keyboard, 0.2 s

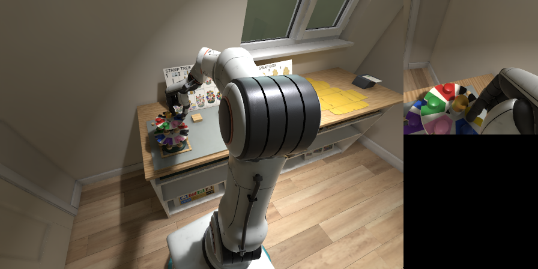R -114 471 588, -6 99 -9, -84 0 54, 17, tips 21 39 177, 21 92 178, 10 62 92, -14 59 81, -31 58 74. Camera 688, 0 72 69, 100 0 0

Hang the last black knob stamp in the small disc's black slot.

> d1 z5 middle -1 0 6 ring 0 -1 3 little -1 0 1
